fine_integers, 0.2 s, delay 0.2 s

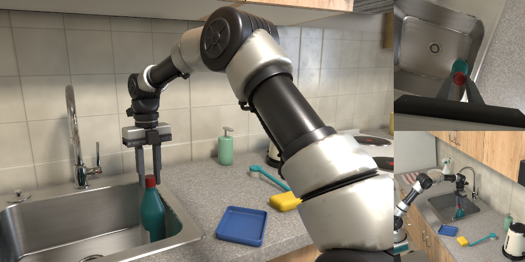R 617 88 83, 2 1 -100, 14 -99 -1, 35. Camera -97 255 392, 89 -40 -22, -41 -91 -2
61709,8768,8319,-31260,-2266,-253,3458

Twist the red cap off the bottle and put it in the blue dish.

61629,8706,8135,-26078,-17495,26,31
